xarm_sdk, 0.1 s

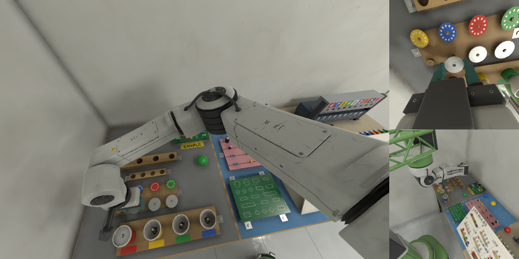R 716 274 53, 0 0 -100, -41 -91 0, 46. Base. Camera 506 153 616, 53 -35 -77, -55 -83 0
arm.set_servo_cartesian([716.4, 273.6, 53.4, 180.0, 0.2, -24.5])
arm.set_gripper_position(414)
base.move(0.0, 0.0, 0.0)

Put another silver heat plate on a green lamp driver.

arm.set_servo_cartesian([691.9, 267.3, 89.0, 179.9, 0.2, -24.5])
arm.set_gripper_position(396)
